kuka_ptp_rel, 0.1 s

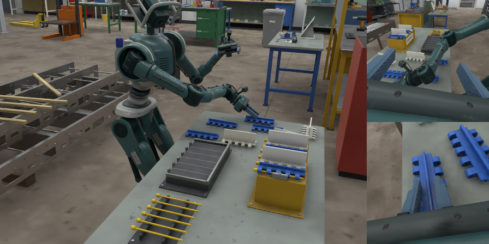R joints 63 -6 -91 70 7 -76 -90, 582 105 38, 84 0 -55, -1 -100 -1, 23. L joints 17 40 24 115 -57 89 -51, 374 248 319, 18 -98 -11, -96 -16 -22, 110. Torso joints 410. Base. Camera 817 -1700 709, -31 87 -37, 94 34 2

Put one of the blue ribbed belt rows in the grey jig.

R: PTP_REL {A1 -0.10, A2 -0.35, A3 -0.08, A4 -0.76, A5 -0.09, A6 0.28, A7 0.04}
R: GRIP(0.1)
